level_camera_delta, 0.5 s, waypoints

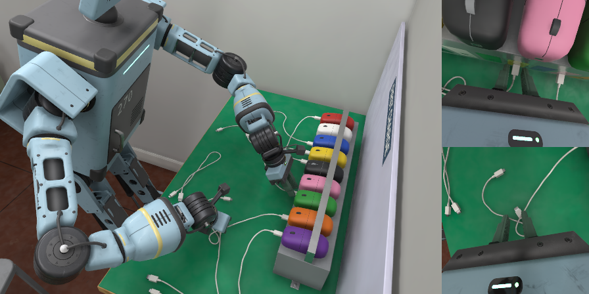R 10 864 623, 23 85 47, 90 0 -44, 26. L 256 861 752, 52 83 -21, -38 1 -92, 25. Base. Camera 917, 2 67 74, 100 -3 0

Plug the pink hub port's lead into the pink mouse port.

R509472547495558503500 L467454606504533505500 B500500500
